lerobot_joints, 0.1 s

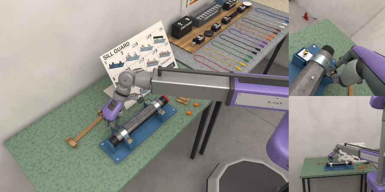R joints -30 87 262 33 -69 -64, 686 481 82, 0 0 -100, 6 100 0, 0, tips 9 38 123, 23 54 121, 7 37 84, -8 30 75, -17 32 65. Torso joints 668. Base. Camera 200 811 929, 45 -48 -75, -75 -66 -2
{"j1.pos": -29.6, "j2.pos": 87.4, "j3.pos": 262.2, "j4.pos": 33.2, "j5.pos": -68.7, "j6.pos": -64.3, "grip.pos": 0, "thumb_x.pos": 9.3, "thumb_y.pos": 37.9, "thumb_z.pos": 123.4, "index_x.pos": 23.1, "index_y.pos": 54.2, "index_z.pos": 120.9, "middle_x.pos": 6.8, "middle_y.pos": 36.7, "middle_z.pos": 83.7, "ring_x.pos": -7.7, "ring_y.pos": 29.6, "ring_z.pos": 74.8, "little_x.pos": -17.3, "little_y.pos": 31.5, "little_z.pos": 65.0, "t1.pos": 668.1, "forward.pos": 0.0, "left.pos": 0.0, "turn_left.pos": 0.0}

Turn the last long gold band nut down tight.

{"j1.pos": -29.6, "j2.pos": 87.4, "j3.pos": 262.3, "j4.pos": 33.2, "j5.pos": -68.7, "j6.pos": -64.3, "grip.pos": 0, "thumb_x.pos": 16.2, "thumb_y.pos": 47.9, "thumb_z.pos": 120.4, "index_x.pos": 21.4, "index_y.pos": 49.0, "index_z.pos": 119.1, "middle_x.pos": 6.8, "middle_y.pos": 35.1, "middle_z.pos": 83.3, "ring_x.pos": -7.7, "ring_y.pos": 29.9, "ring_z.pos": 74.0, "little_x.pos": -17.3, "little_y.pos": 31.6, "little_z.pos": 64.3, "t1.pos": 668.1, "forward.pos": -0.1, "left.pos": -0.2, "turn_left.pos": 0.0}
